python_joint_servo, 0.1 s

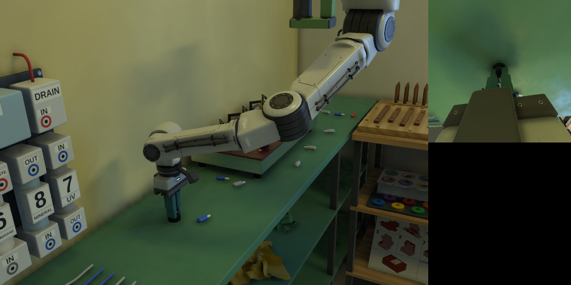R joints -79 65 90 62 -67 -78 14, 745 379 25, 0 0 -100, 3 -100 0, 11. Torso joints 488. Base. Camera 54 1236 658, 50 -79 -37, -86 -52 -6
arm.servo_j([-1.384, 1.130, 1.575, 1.075, -1.178, -1.361, 0.239])
arm.gripper.move(0.011)
torso.move(0.488)
base.move(0.000, 0.000, 0.000)

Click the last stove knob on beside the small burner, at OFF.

arm.servo_j([-1.394, 1.163, 1.593, 1.114, -1.207, -1.375, 0.212])
arm.gripper.move(0.000)
